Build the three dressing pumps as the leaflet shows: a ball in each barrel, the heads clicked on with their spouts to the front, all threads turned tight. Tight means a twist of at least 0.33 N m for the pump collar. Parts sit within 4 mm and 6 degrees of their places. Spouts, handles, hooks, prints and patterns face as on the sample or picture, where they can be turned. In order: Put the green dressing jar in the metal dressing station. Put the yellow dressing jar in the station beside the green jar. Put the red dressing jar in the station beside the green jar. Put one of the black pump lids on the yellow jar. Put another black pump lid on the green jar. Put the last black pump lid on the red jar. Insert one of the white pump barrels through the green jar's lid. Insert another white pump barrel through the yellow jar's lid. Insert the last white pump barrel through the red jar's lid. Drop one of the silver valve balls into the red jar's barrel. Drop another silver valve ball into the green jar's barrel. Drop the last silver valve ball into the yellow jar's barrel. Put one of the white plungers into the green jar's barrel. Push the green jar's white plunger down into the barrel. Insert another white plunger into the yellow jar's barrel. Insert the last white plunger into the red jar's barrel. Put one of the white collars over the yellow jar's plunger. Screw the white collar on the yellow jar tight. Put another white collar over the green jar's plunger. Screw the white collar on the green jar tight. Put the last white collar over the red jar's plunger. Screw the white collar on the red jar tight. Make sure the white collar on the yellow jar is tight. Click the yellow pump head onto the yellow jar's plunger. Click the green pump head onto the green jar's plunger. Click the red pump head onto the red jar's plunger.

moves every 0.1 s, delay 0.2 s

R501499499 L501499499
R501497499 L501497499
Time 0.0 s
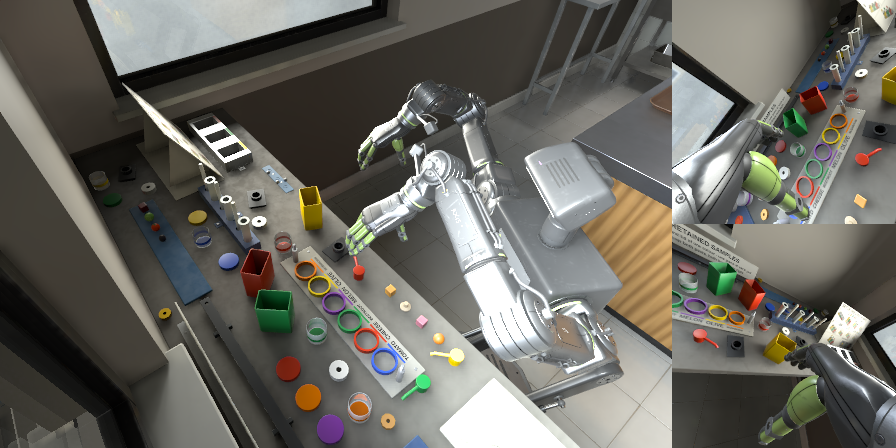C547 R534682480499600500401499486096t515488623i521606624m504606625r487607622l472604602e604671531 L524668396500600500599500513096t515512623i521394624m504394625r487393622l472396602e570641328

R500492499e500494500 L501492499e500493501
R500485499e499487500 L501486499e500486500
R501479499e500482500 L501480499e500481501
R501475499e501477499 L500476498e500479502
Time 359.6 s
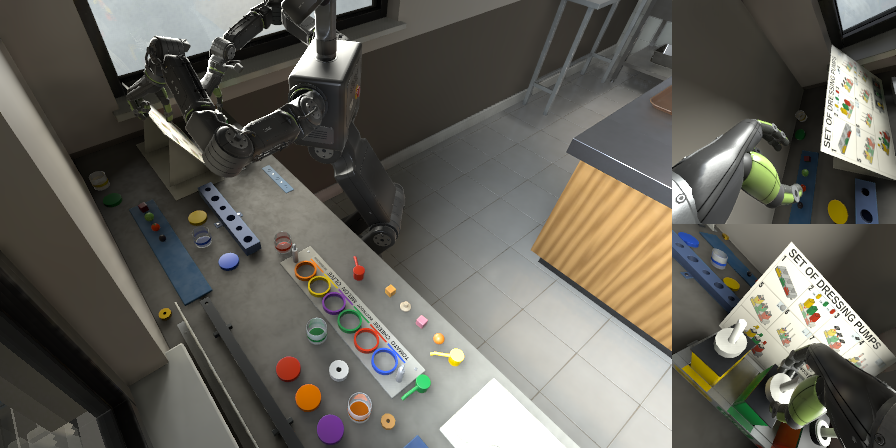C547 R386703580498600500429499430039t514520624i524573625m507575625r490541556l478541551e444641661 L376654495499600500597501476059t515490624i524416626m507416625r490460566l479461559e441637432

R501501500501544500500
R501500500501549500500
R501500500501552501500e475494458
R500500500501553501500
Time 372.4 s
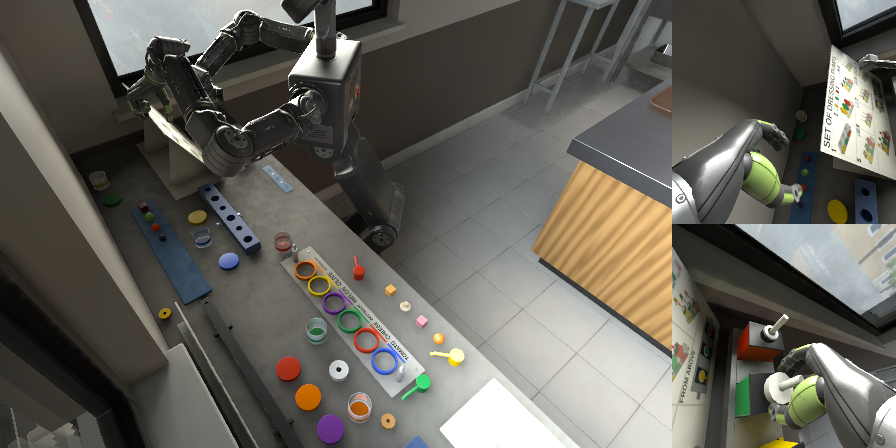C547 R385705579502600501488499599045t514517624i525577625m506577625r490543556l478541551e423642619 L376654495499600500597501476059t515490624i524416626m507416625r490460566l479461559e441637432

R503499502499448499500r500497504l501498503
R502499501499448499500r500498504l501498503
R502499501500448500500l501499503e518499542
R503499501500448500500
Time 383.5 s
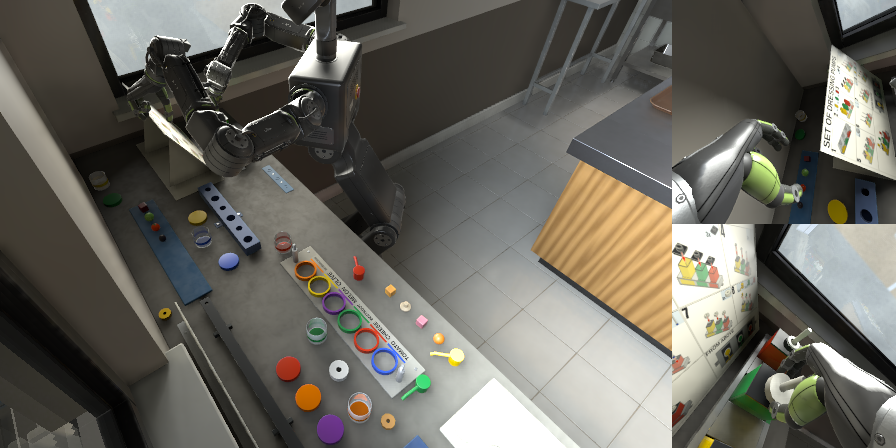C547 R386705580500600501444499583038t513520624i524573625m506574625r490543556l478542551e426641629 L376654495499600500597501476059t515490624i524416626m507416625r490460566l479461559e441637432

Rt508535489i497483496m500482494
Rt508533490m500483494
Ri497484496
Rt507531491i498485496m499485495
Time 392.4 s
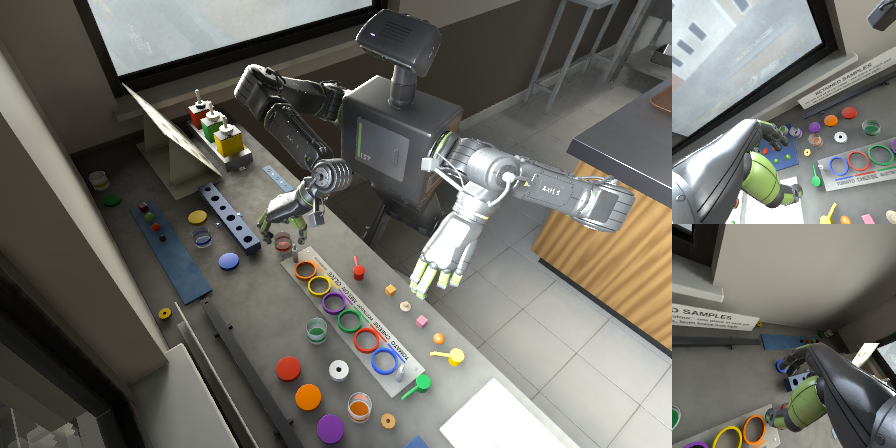C547 R473681405498600501400498507059t515509625i524584626m506583625r490540566l479539559e456619465 L548654360499600499562501578059t515490624i524416626m507416625r490460566l479461559e631637393

B497508519
B498505511
hold
hold
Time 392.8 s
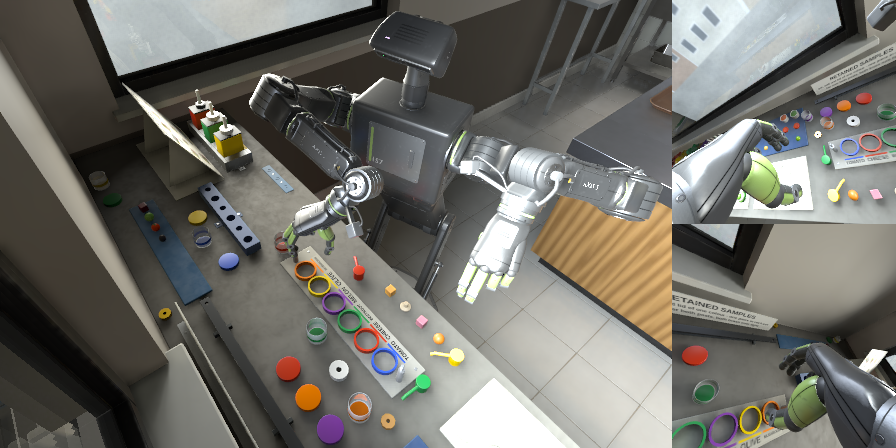C547 R487681398498600501400498498059t515509625i524584626m506583625r490540566l479539559e465619456 L565654360500600499555501584059t515490624i524416626m507416625r490460566l479461559e645637400

hold
hold
hold
R499504494500494500500
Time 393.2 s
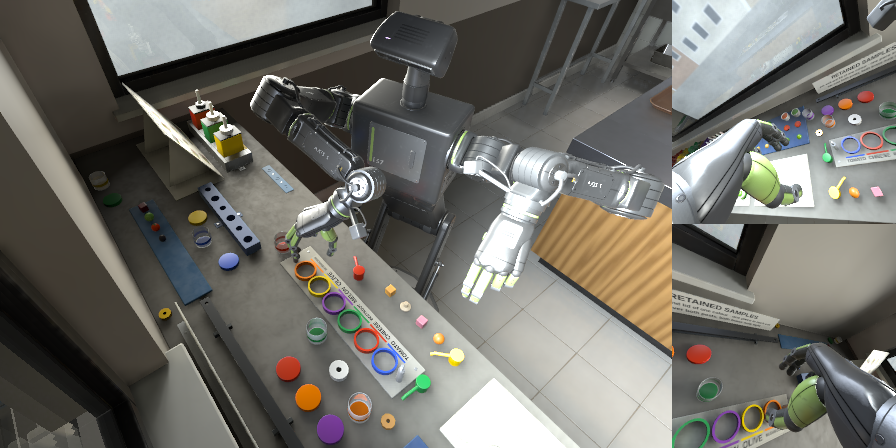C547 R488681397498600501400498498059t515509625i524584626m506583625r490540566l479539559e466619455 L566654360500600499554501584059t515490624i524416626m507416625r490460566l479461559e646637400

R497511484500486500500
R493519473501478499500
R491524465501472499500
R491527461500469499500
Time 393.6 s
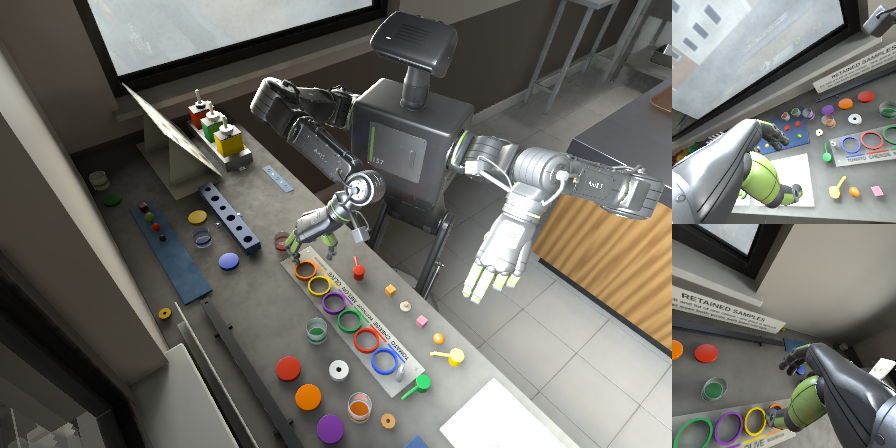C547 R487684393498600501401498488059t515509625i524584626m506583625r490540566l479539559e465620454 L567654360500600499554501584059t515490624i524416626m507416625r490460566l479461559e647637400

R493527460500467499500e492522494
R496526463500466499500e493521495
R501525466499467499500m500501500e493523495
R507524471499467499500e495524494
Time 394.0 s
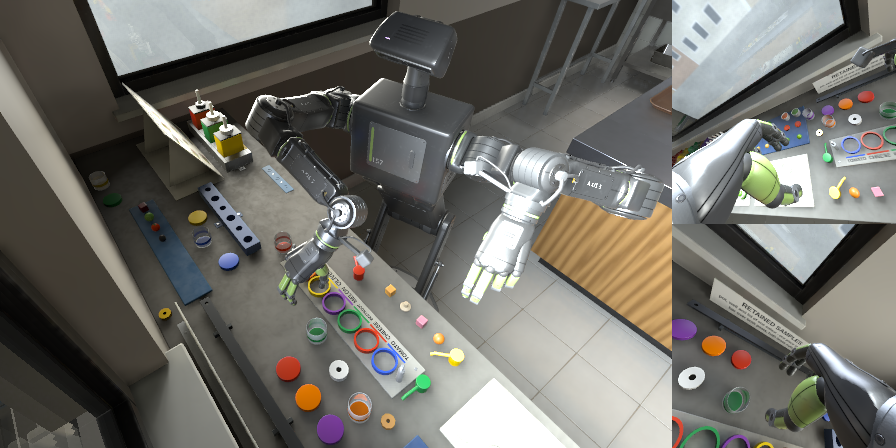C547 R484695376499600502416500445059t515509625i524584626m506583625r490540566l479539559e462630451 L566654359500600499554501584059t515490624i524416626m507416625r490460566l479461559e647637400

R513523475500467499500e498523494
R519522480500466499500
R525521484499466498500
R528520487499467498500
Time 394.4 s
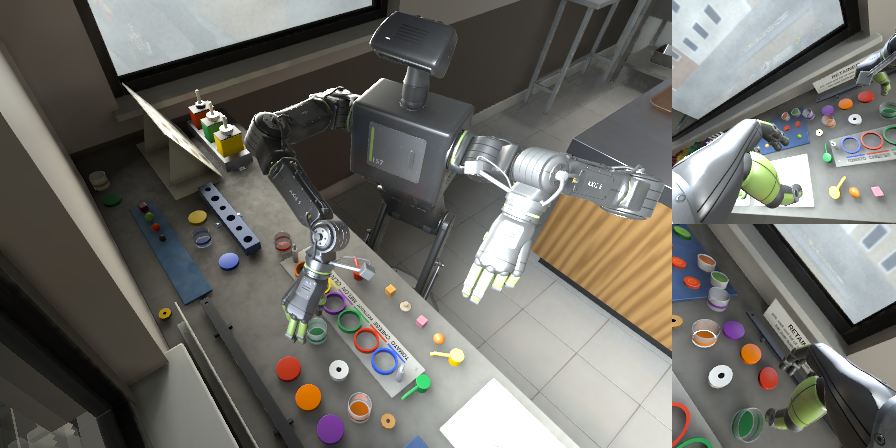C547 R486706363499600502453501412060t515509625i524584626m506584625r490540566l479539559e460639448 L566654360500600499554501584059t515490624i524416626m507416625r490460566l479461559e647637400

R528520487499468499500
R524525489499472499500
R519530492499478499500
R511528496499487499500e509533495
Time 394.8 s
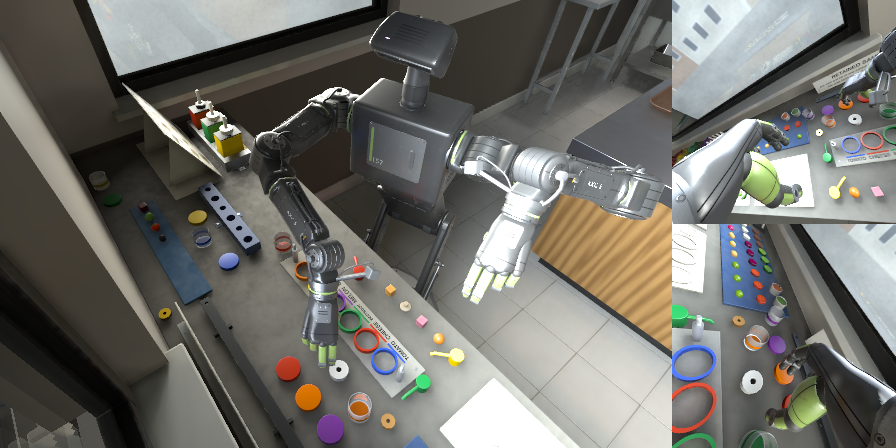C547 R498716355499600501501501400060t515509625i524584626m506584625r490540566l479539559e461651445 L566654360500600499554501584059t515490624i524416626m507416625r490460566l479461559e647637400

R504522500500495500500e506528498
R500512502500499500500
hold
hold
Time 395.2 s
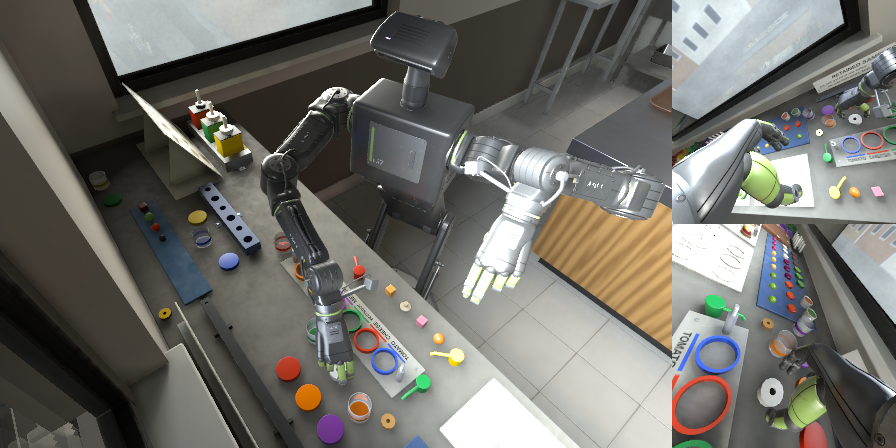C547 R503728352500600501522501403060t515509625i524584626m506584625r490540566l479539559e465664443 L566654359500600499554501584059t515490624i524416626m507416625r490460566l479461559e647637400

hold
hold
hold
hold
R499504501499500500500
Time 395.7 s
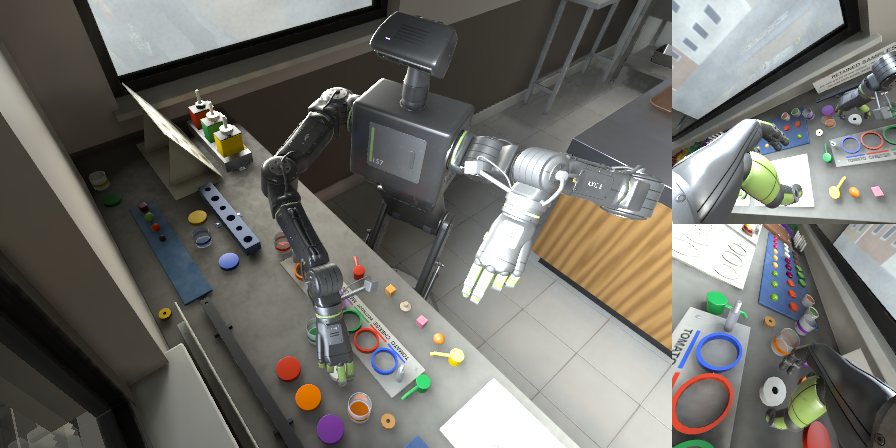C547 R503729352500600501522501403060t515509625i524584626m506584625r490540566l479539559e465665443 L566654360500600499554501584059t515490624i524416626m507416625r490460566l479461559e647637400

R498510501498501500500
R498513501e502516501
R499512502t500505500i500496500m500495500e502516502
R499509502e503513501
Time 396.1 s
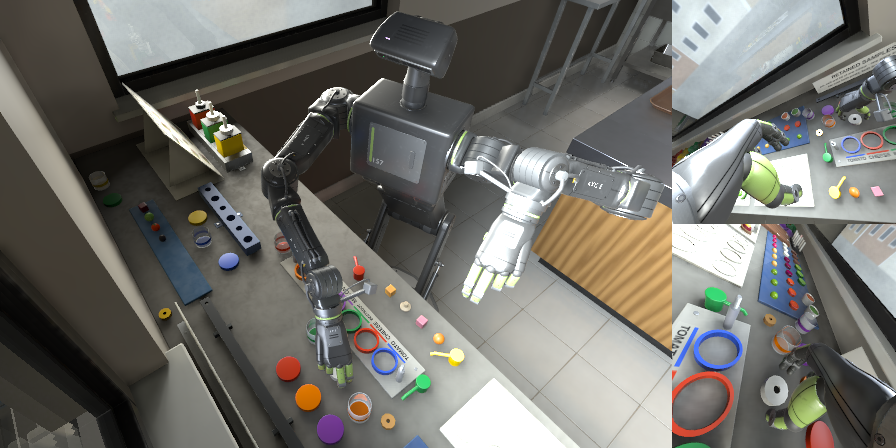C547 R502732352500600500521500402060t515509625i524584626m506584625r490540566l479539559e465667444 L566654360500600499554501584059t515490624i524416626m507416625r490460566l479461559e647637400

R500504501i500495500m500495500e503508501
Rt500504500i500495500m500495500e503506500
Rt500504500i500495500m500495500
R499499502t500504500i500494500m500495500
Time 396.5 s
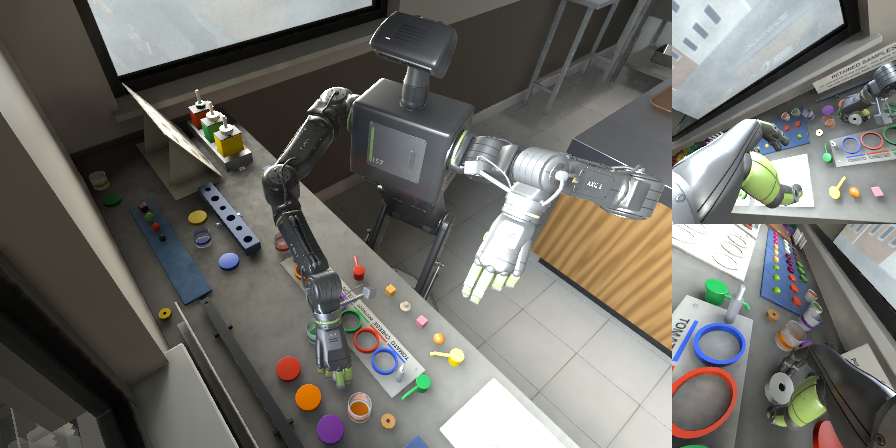C547 R502736352500600500521500402050t515514625i524579626m506579625r490540566l479539559e465672444 L566654360500600499554501584059t515490624i524416626m507416625r490460566l479461559e647637400

Rt500504500i500494500m501495500
Rt500499500i500494500m501500500
Rt500504499i499498499m500499499
Rt501514498i499495499m499495499r500501498l500500499
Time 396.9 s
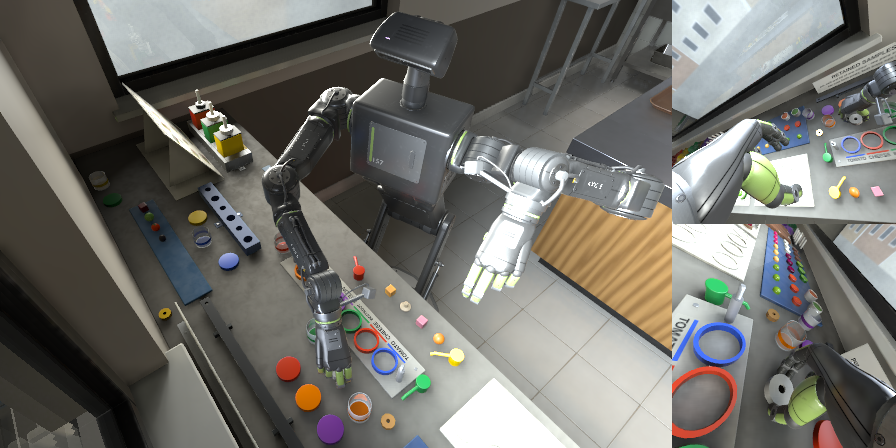C547 R502736352500600500521500402042t515516625i524573626m506574626r490540566l479539559e465673444 L566654360500600499554501584059t515490624i524416626m507416625r490460566l479461559e647637400

Rt502523496i499492498m499491498r500500497l500500497
Rt502523495i499490498m500490497r500500497
Ri499488497m500488496r500500497l501501498
R500497501t501522495i499487497r500500497l501501498
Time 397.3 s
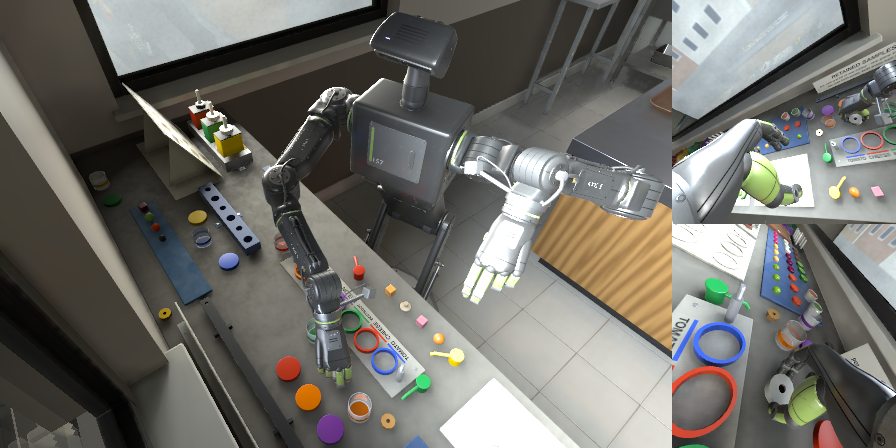C547 R502736352500600500521500402040t515519624i524573625m506574625r490540564l479540557e465673444 L566654360500600499554501584059t515490624i524416626m507416625r490460566l479461559e647637400

R500490501m500488497r500500497l501501498
R500480502i498488498r500500497l500500498
R499468502
R499461502r500501497l500500498
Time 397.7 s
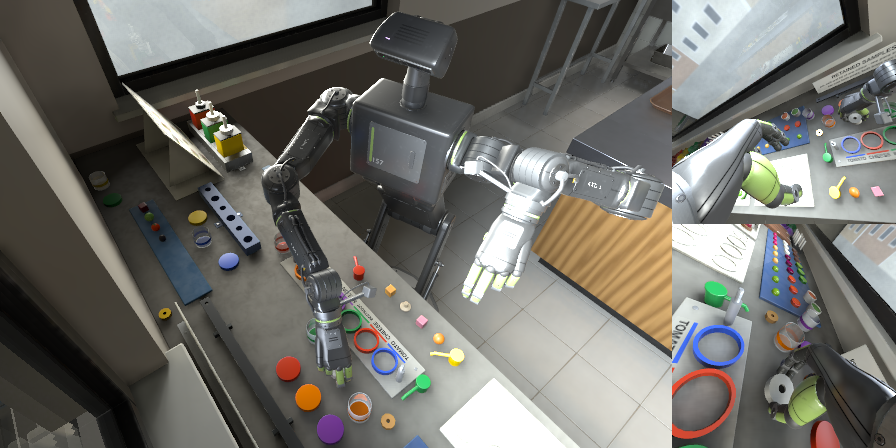C547 R502733352500600500521500402039t515518624i525572625m506573625r490540560l479541554e465672444 L566654359500600499554501584059t515490624i524416626m507416625r490460566l479461559e647637400

R499464502e497481500
R500474502e499484500
R500487501r499501499l500501499
hold
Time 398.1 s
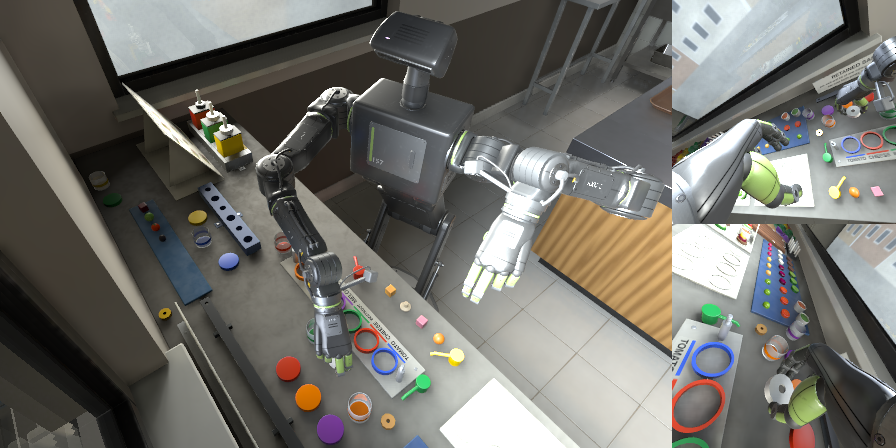C547 R502719352500600499521499402039t515518624i524572626m506573625r490541557l479541552e462665445 L566654360500600499554501584059t515490624i524416626m507416625r490460566l479461559e647637400

hold
Rr500501499
R500498502 B500499499
B496495493
B488486483
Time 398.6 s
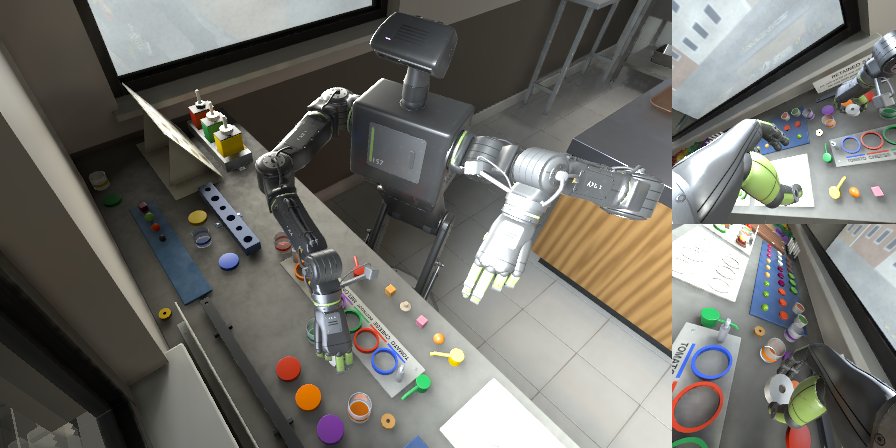C547 R502717352500600500521500402039t515518624i524572626m506573625r490542557l478542552e462663444 L566654359500600499554501584059t515490624i524416626m507416625r490460566l479461559e647637400

R498498504 B480476470
R497496507499500499500 B473467459
B467460450
B462455443
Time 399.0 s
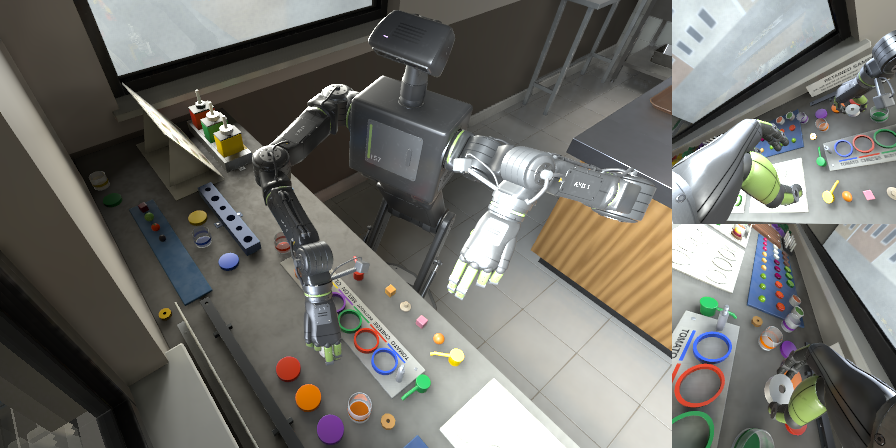C547 R494717360500600500517500401039t515518624i524572626m506573625r490542556l478542551e457662456 L558655364499600499558501581059t515490624i524416626m507416625r490460566l479461559e640637403

B459453440
B459453439
L503500499 B461455442
B464459446
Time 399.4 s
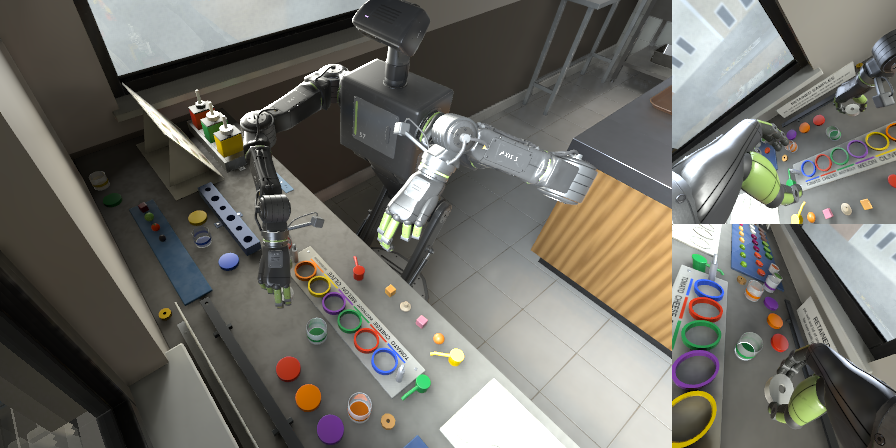C547 R464717398501600499500499400039t515518624i524572626m506573625r490542556l478542551e446662497 L529654392500600499571501570059t515490624i524416626m507416625r490460566l479461559e617637413

B469464454
B476471463
B484480475
B492490487
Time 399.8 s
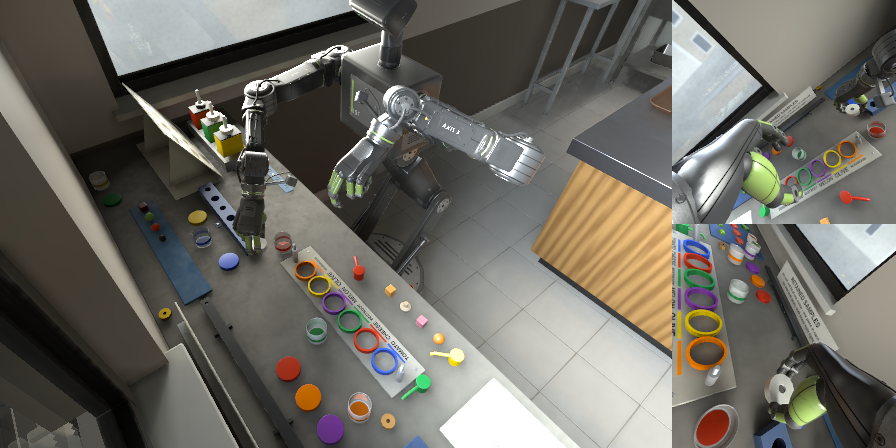C547 R444717437500600499483499401039t515518624i524572626m506573625r490542556l478542551e442663537 L506654420499600499582501557059t515490624i524416626m507416625r490460566l479461559e596637427

hold
hold
hold
hold
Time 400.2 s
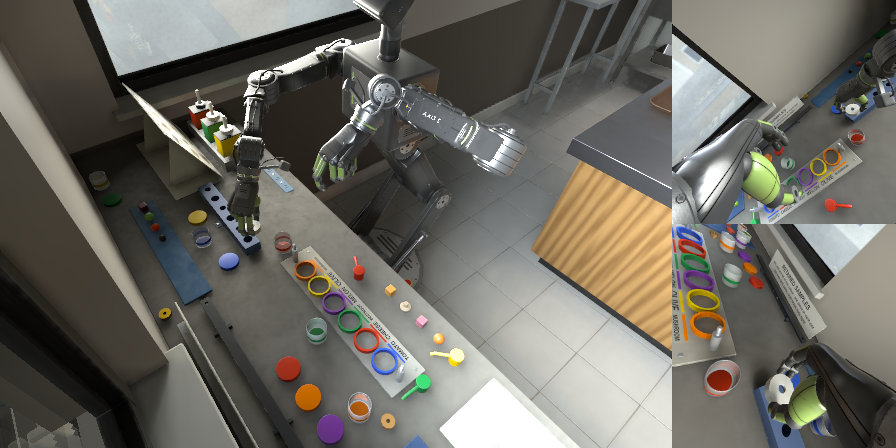C547 R439717450501600499479499402039t515518624i524572626m506573625r490542556l478542551e442663549 L500654430499600499585501553059t515490624i524416626m507416625r490460566l479461559e591637432

hold
hold
hold
hold
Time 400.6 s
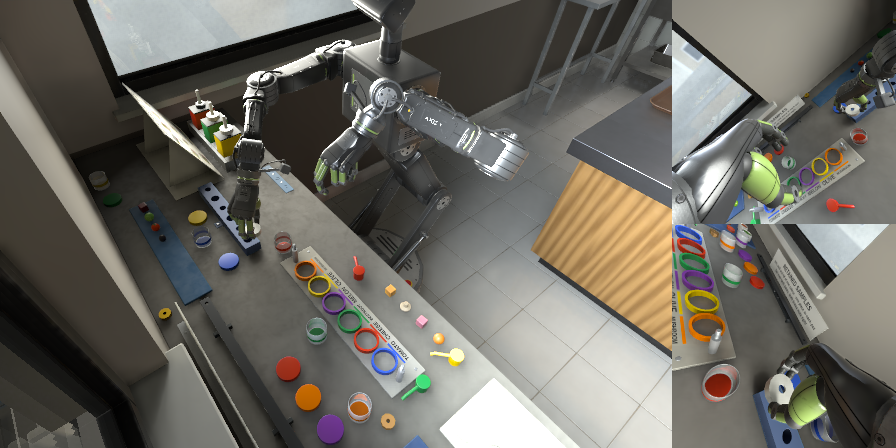C547 R440717448500600499479499402039t515518624i524572626m506573625r490542556l478542551e442663549 L501654428499600499585501553059t515490624i524416626m507416625r490460566l479461559e591637432

R500499502 L501499500
R496496510
R491492521 L500498503
R485487533
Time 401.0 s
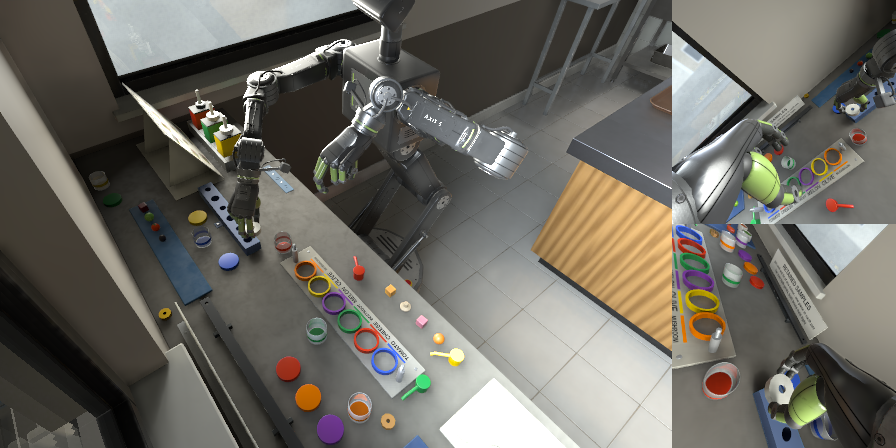C547 R439717449500600499479499402039t515518624i524572626m506573625r490542556l478542551e442663549 L501654428499600499585501553059t515490624i524416626m507416625r490460566l479461559e591637432

R481484542500499500500
R480484547e480490542 Le500500500
R480484547e483490543
R479483547501499501500e487490542
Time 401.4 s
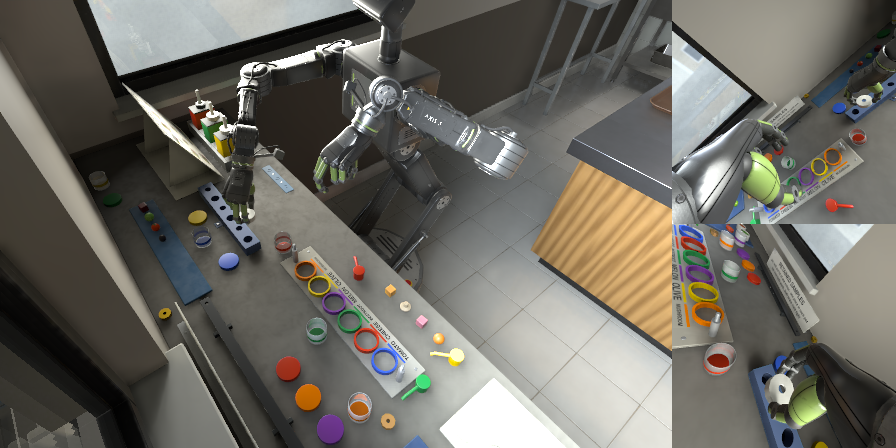C547 R433712461500600499479499402039t515518624i524572626m506573625r490542556l478542551e434660562 L501654429499600499585501553059t515490624i524416626m507416625r490460566l479461559e591637432

R479483547
R479484547
R479481546
R479483547501499500500
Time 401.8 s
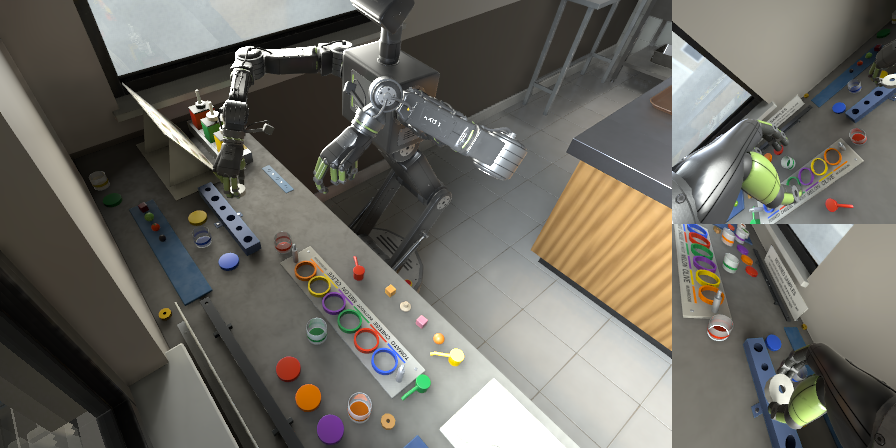C547 R424706482499600499480499402039t515518624i524572626m506573625r490542556l478542551e428656582 L501654429499600499585501553059t515490624i524416626m507416625r490460566l479461559e591638432

R479483547e500494541
R479483547e503493541
R479484546500499500500
R479486547
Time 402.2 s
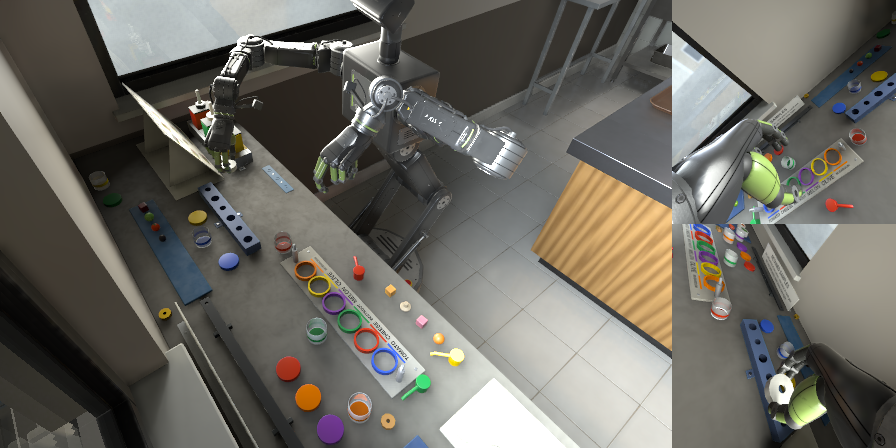C547 R415698502498600500481499402039t515518624i524572626m506573625r490542556l478542551e427655601 L501654429499600499585501553059t515490624i524416626m507416625r490460566l479461559e591637432

R479481546
R479483547
R479484547501499501500
R479485547e511495527
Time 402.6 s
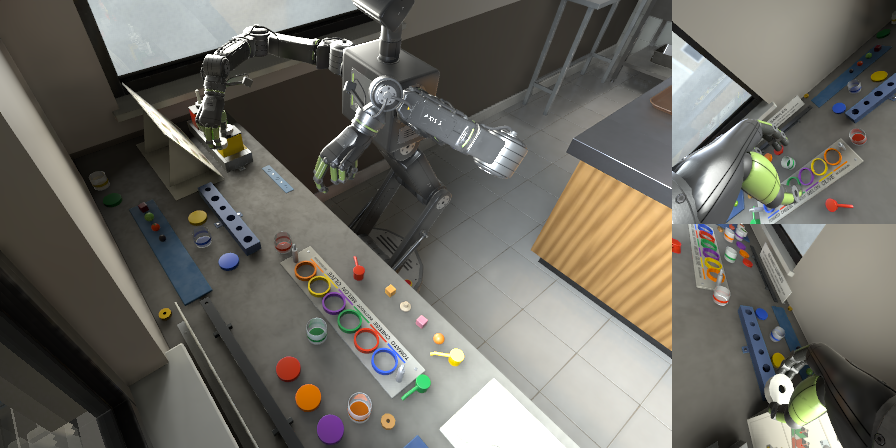C547 R405691522498600499482499402039t515518624i524572626m506573625r490542556l478542551e430654618 L501654429499600499585501553059t515490624i524416626m507416625r490460566l479461559e591637432

R479487546
R478490547
R478494548501499500500
R478497549
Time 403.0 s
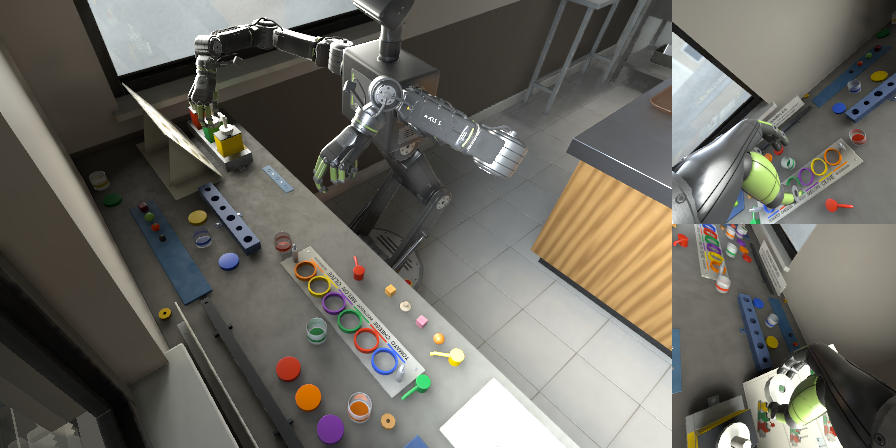C547 R396685543496600500483499402039t515518624i524572626m506573625r490542556l478542551e435653631 L501654429499600499585501553059t515490624i524416626m507416625r490460566l479461559e591637432

R478499548
R478499548500499501500
R479499548
R479499548
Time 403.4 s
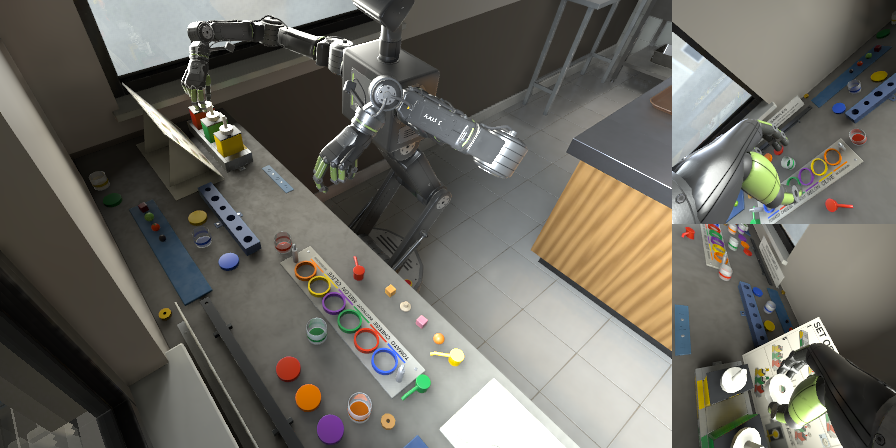C547 R386684564496600501483500401039t515518624i524572626m506573625r490542556l478542551e439655639 L501654429499600499585501553059t515490624i524416626m507416625r490460566l479461559e591637432

R478498548e502497503
R479499547501499501500e501495501
R480499544
R485503533
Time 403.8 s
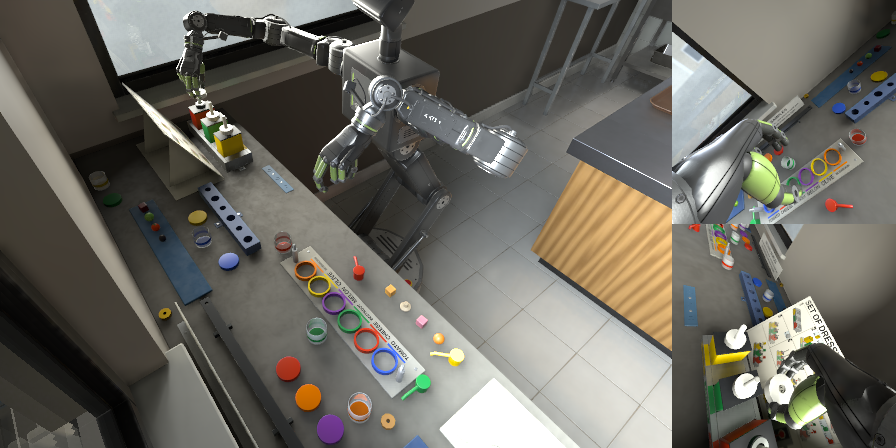C547 R376684586496600500484499401039t515518624i524572626m506573625r490542556l478542551e442655643 L500654429499600499585501553059t515490624i524416626m507416625r490460566l479461559e591637432

R491506521
R497504510
Rt500522495i498488497m500488496r500501500l500500499
hold
